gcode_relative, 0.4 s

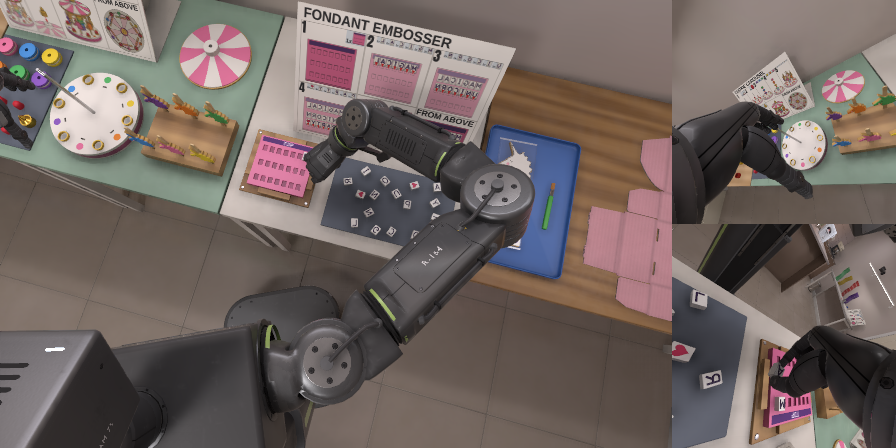R 430 -242 73, 21 15 -97, -58 82 0, 7, tips 13 26 104, 13 54 105, 6 38 53, -8 35 48, -18 34 44. L 512 204 350, 0 0 -100, -100 0 0, 81, tips 13 10 103, 18 -89 104, 3 -90 105, -11 -90 102, -24 -88 86. Base. Camera 140 -239 909, 20 -2 -98, -17 -99 -1

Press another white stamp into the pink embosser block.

T1 G91 G1 X46.6 Y29.9 Z-10.4 A0.0 B-0.2 C21.1 S0.0
T2 G91 G1 X-0.5 Y0.7 Z0.1
